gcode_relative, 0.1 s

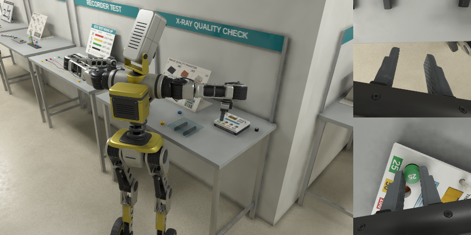R 366 -420 57, 0 11 -99, 99 10 1, 22. L 440 355 115, 0 0 -100, -69 -72 0, 38. Base. Camera -1293 -584 984, 84 23 -49, 27 -96 0

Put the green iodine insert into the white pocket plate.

T1 G91 G1 X-0.1 Y0.6 Z-0.5 A-1.7 B-0.1 C0.0 S0.0
